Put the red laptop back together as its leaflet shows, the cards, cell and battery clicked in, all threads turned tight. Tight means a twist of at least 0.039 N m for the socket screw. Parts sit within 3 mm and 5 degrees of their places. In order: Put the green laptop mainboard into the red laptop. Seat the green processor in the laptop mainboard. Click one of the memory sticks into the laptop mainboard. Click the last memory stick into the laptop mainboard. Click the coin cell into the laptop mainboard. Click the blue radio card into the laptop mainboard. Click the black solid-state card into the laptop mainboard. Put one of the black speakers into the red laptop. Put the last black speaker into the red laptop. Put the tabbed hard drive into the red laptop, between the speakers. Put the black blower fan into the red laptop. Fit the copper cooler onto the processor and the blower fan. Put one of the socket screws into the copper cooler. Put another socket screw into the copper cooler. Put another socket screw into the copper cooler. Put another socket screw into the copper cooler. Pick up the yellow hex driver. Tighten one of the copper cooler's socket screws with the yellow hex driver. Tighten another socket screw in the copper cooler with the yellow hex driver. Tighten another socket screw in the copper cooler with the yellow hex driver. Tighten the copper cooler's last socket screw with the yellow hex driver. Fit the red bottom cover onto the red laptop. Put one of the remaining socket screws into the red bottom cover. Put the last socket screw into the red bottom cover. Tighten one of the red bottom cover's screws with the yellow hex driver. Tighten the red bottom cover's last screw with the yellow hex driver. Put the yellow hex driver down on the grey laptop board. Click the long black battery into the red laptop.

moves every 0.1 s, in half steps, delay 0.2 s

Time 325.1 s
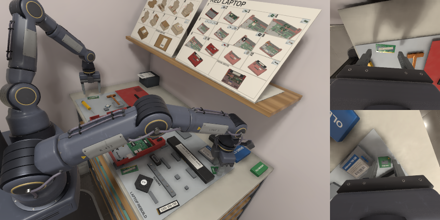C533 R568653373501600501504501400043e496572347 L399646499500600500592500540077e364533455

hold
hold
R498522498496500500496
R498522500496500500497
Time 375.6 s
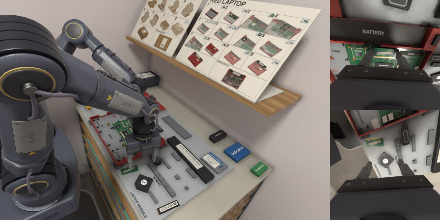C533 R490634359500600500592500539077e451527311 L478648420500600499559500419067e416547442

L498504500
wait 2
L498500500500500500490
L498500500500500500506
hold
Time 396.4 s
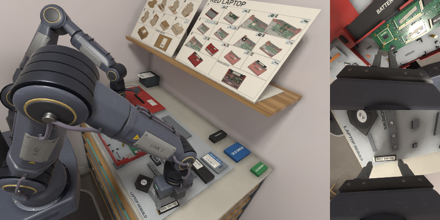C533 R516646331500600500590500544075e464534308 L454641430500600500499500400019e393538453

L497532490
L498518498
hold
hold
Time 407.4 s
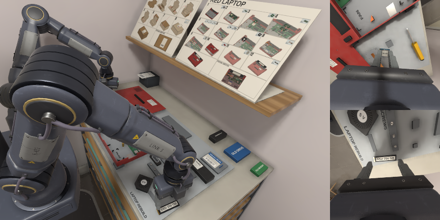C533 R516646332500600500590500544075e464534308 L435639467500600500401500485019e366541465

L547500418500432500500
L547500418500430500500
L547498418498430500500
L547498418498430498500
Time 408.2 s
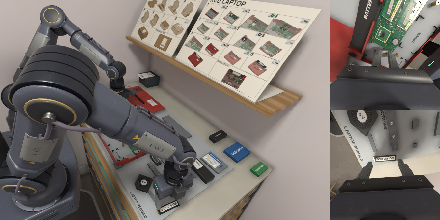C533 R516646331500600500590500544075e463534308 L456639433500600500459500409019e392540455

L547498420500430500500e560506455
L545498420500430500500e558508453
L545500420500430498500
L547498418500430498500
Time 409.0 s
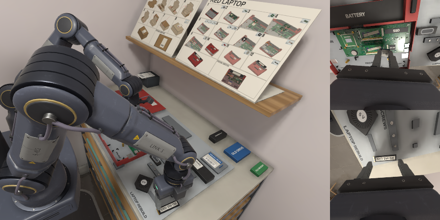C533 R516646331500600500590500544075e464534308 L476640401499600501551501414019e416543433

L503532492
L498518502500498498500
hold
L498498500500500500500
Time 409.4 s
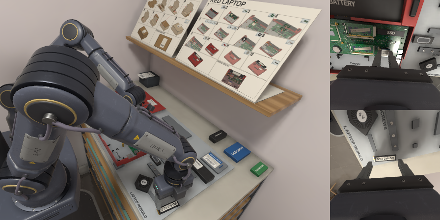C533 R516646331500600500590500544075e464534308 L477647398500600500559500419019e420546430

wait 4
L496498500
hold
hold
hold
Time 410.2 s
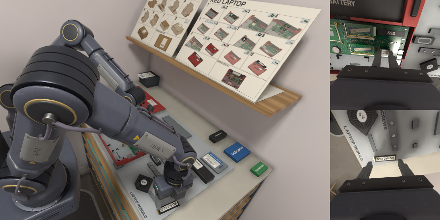C533 R516646331500600500590500544075e464534308 L477647398500600500559500419019e420546430

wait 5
L496502502
L496504502
L498504502
L498502502
L498504500
L498506500
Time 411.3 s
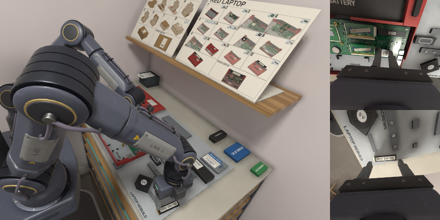C533 R516646331500600500590500544075e464534308 L477648398500600500559500419019e420546430

hold
hold
hold
L496500500500500500490
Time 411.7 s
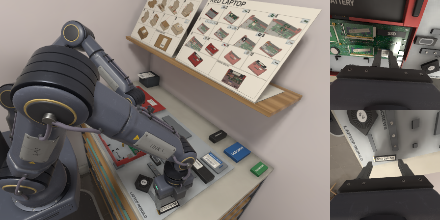C533 R516646331500600500590500544075e464534308 L477649398500600500559500419019e421546430

L496498500500500500505
hold
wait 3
L498494500
L498490500500500498475
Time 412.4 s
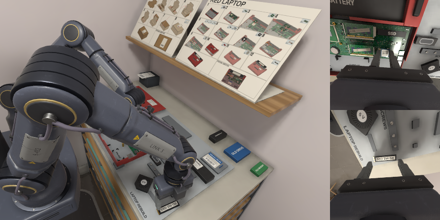C533 R516646331500600500590500544075e464534308 L477649398500600500559500419024e420546430

L498490500
L498496500500500500500
hold
hold
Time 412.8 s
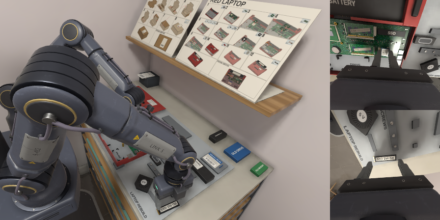C533 R516646331500600500590500544075e464534308 L477648398500600500559500419006e420546430

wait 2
L498502500
L498506500
L498510500
L496514502
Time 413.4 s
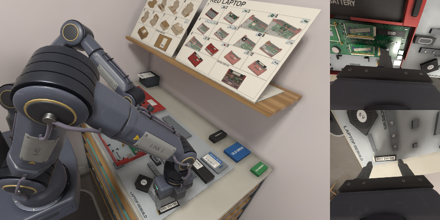C533 R516646331500600500590500544075e464534308 L477648398500600500559500419000e420546430

L496522502
L496530502
L496532502
hold
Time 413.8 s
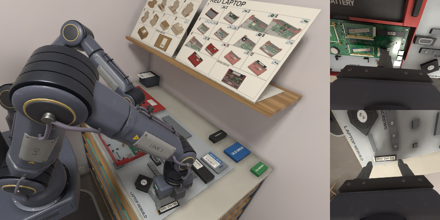C533 R516646331500600500590500544075e464534308 L477649398501600500559500419000e421546430

hold
hold
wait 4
R500510502 L496508502
R500524504 L494484504
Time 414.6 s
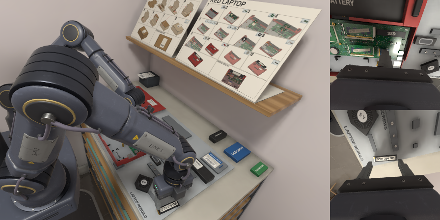C533 R516646331500600500590500544075e464534308 L477649398501600500559500419000e421546430

R498530502498502500500 L489454513
R496528500 L480432526500502498540e458468526
R496524500500500498500 L462446551500504500540e447470543
R498520500 L450472576500504500540
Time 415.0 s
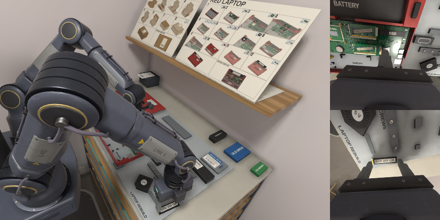C533 R516652332500600500590501543075e467536309 L476641401500600500559500419000e416543432

L441486591500506500540
R496502500500500500497 L440488593500506500540
R496500500500500500496 L438488594500506500540
L438488594500506500529
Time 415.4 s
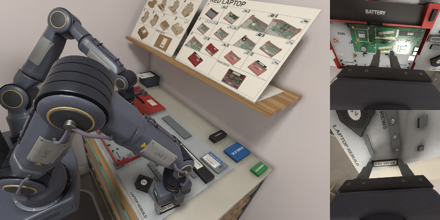C533 R516655332500600500590500544075e469537309 L465637418500600500556500417041e402537442

L439490591500506502500
R498500500500500500497 L440490593500506502500
L445490587
R498500500500500500497 L452490572502504500500
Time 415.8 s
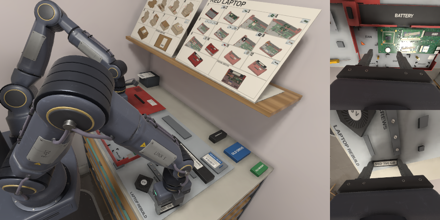C533 R516655332500600500590500544069e469537309 L452635437500600500552500415070e387534449

L464494553
L475496536500502500500
hold
L494498504
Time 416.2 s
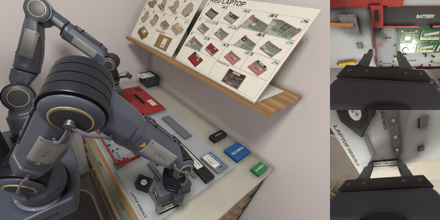C533 R516655332500600500590500544069e469537309 L445633448500600500550500414070e379532450

hold
R498502500
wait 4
L500500498
hold
hold
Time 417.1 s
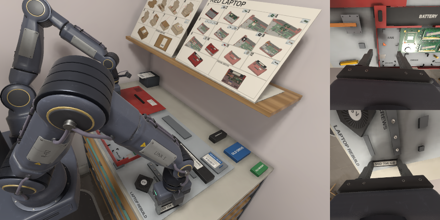C533 R516655332500600500590500544069e469537309 L444633449500600500550500413070e378532450

hold
R498480500
R498454502
R497430506500504498500 L498498500
R492422519500512498500
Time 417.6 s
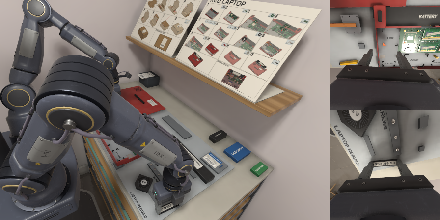C533 R516652332500600500590500544069e466536309 L444633449500600500550500413070e378532450

R482442548500526500500
R474472574500542500500
R466492595502552500500
R464498599502556500500
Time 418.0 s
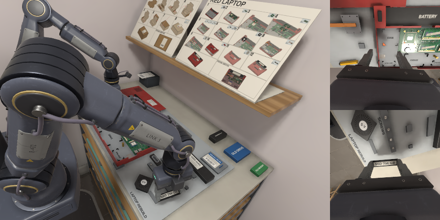C533 R514640336501600500593500535069e460532309 L444633449500600500550500413070e378532450

R463500603500558502500
R463498605500558502500
R461498606502560500500
R461498604502560500500
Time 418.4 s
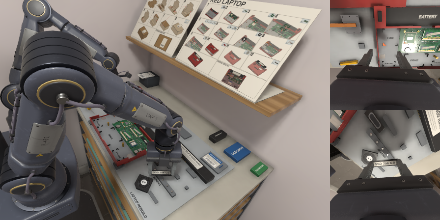C533 R506639359500600499600500492069e463531319 L444633449500600500550500413070e378532450

R463500603502560500500
R464500601500558500500
R462498601500558500500
R462500600502556500500
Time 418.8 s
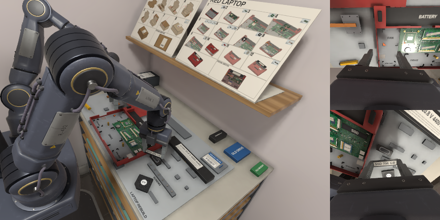C533 R499639381500600500588500452069e464532331 L444633449500600500550500413070e378532450

R469512585502548500500
R476524568502538500500
R487530537502524500500
R495528512
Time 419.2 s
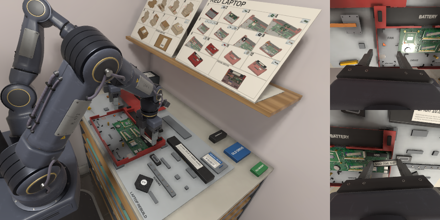C533 R492641400500600499564499423069e464535346 L444633449500600500550500413070e378532450

R498518500
hold
hold
hold
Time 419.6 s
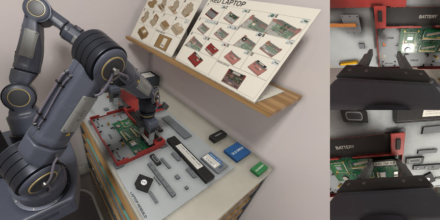C533 R491646404500600500559500419069e465536349 L444633449500600500550500413070e378532450

hold
hold
R500498498
hold
hold
R500498498
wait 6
R498502498
R498504498498502500500
R498506498
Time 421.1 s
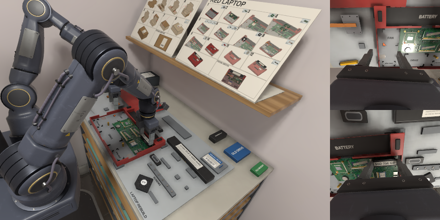C533 R491645403500600500559500419069e465536349 L444633449500600500550500413070e378532450

R498508498500500500500
R498510498
R498510498
R498508498
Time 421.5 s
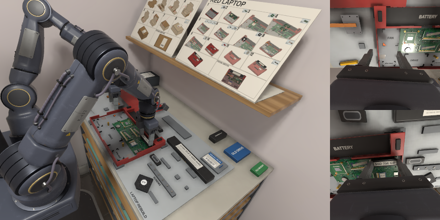C533 R491647403500600500559500419069e466537350 L444633449500600500550500413070e378532450

R500508498
hold
hold
hold
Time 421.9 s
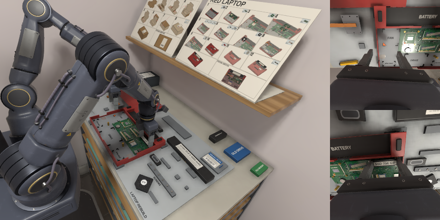C533 R491649403500600500559500419069e467537351 L444633449500600500550500413070e378532450

hold
R498498500500500500490
R498498498500500500504
hold
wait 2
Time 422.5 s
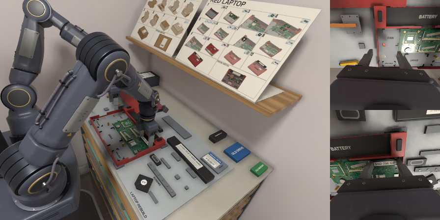C533 R491649403500600500559500419068e467537351 L444633449500600500550500413070e378532450

R500498500
R500494500
R498490500
R498490498
hold
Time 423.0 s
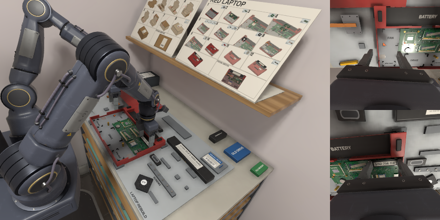C533 R491648403500600500559500419073e466537350 L444633449500600500550500413070e378532450

hold
R498500498500500500477
hold
hold
hold
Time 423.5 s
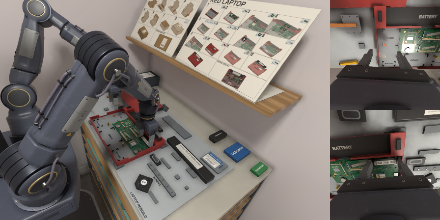C533 R491648403500600500559500419073e466537350 L444633449500600500550500413070e378532450

hold
hold
R500500500
R500504500
R500508498
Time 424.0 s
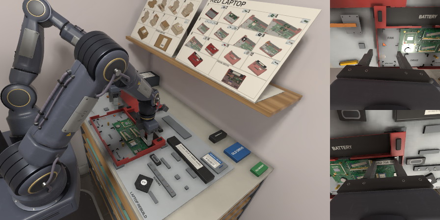C533 R491648403500600500559500419050e466537350 L444633449500600500550500413070e378532450

R498510498
R498512498
R498522498
R498530498
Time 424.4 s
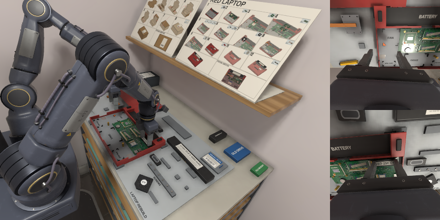C533 R491649403500600500559500419050e467537351 L444633449500600500550500413070e378532450

R498532498
hold
hold
R498510498 L524502494
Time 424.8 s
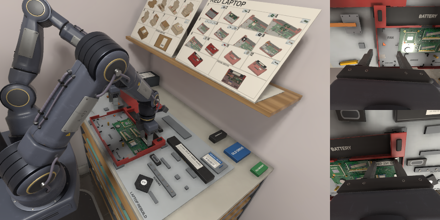C533 R491649403500600500559500419050e467537351 L444633449500600500550500413070e379532451

R498488496 L551504486
R501458490 L580504477
R504432478500500500518 L596504470e585534507
R510440451 L604508467
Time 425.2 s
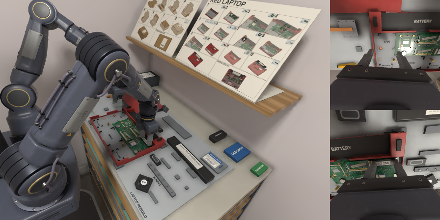C533 R491646403500600499559500419050e466536349 L454635447500600500550500413070e387535451

R518462426 L608510469
R524476408 L612510469
R526482403 L610510469
R523484414 L608510471
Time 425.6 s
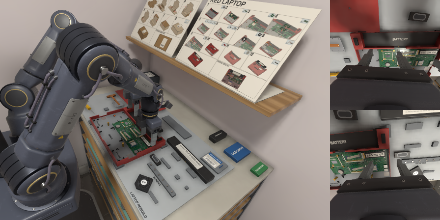C533 R495637389500600500559500419068e462531336 L476636441500600500550500413070e406544450

R518486426 L606510473
R512490449 L594516476
R507492465500500498500 L579524479
R503496484 L547528488
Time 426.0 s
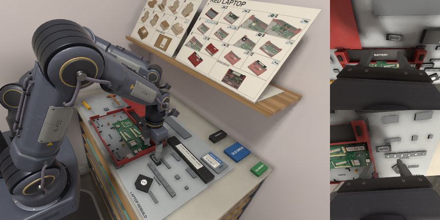C533 R499634374500600500559500419068e459529325 L499639435499600500550500413070e424557443

L518528495
L502518500
hold
hold
